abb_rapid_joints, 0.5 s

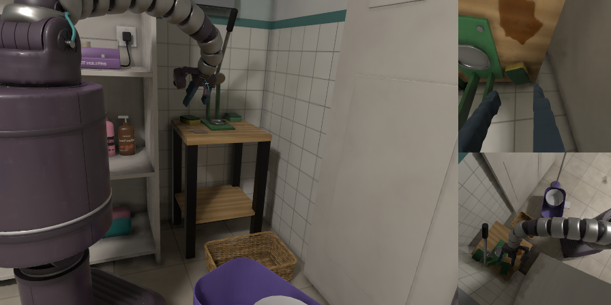R joints -14 26 17 9 39 21 -99, 792 105 716, 32 60 -74, -88 47 0, 84. Torso joints 40. Camera -399 -631 938, 87 37 -31, 41 -91 6
MoveAbsJ [-13.9,25.7,16.7,8.8,39.5,21.4,-98.7], vmax, fine, tool0;
g_MoveTo 84.0;
Set_torso [40.3];

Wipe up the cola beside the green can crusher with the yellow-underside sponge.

MoveAbsJ [-14.5,27.8,15.1,6.8,42.3,21.6,-94.9], vmax, fine, tool0;
